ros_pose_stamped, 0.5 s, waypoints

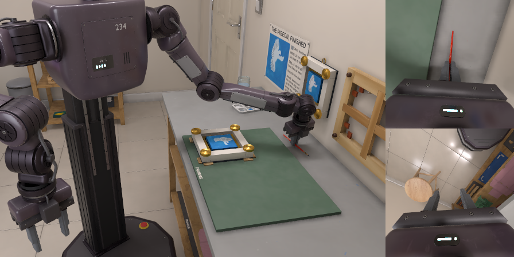R 422 -340 171, 0 0 -100, -9 100 0, 52. L 388 657 16, -23 25 -94, 35 92 16, 3. Base. Camera 1020 -463 725, -66 58 -47, 66 75 1
right_pose: {position: {x: 0.4219, y: -0.3396, z: 0.1707}, orientation: {x: 0.045, y: -0.999, z: 0.000, w: 0.001}}
right_gripper: {position: 0.0520}
left_pose: {position: {x: 0.3878, y: 0.6573, z: 0.0161}, orientation: {x: -0.164, y: -0.971, z: -0.105, w: 0.139}}
left_gripper: {position: 0.0034}
base: {forward: 0.0000, left: 0.0000, turn_left: 0.000}

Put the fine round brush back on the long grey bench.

right_pose: {position: {x: 0.4221, y: -0.3395, z: 0.1707}, orientation: {x: 0.045, y: -0.999, z: 0.001, w: 0.001}}
left_pose: {position: {x: 0.3872, y: 0.6515, z: 0.0299}, orientation: {x: -0.166, y: -0.973, z: -0.090, w: 0.134}}
left_gripper: {position: 0.0154}
base: {forward: 0.0000, left: -0.0001, turn_left: 0.000}
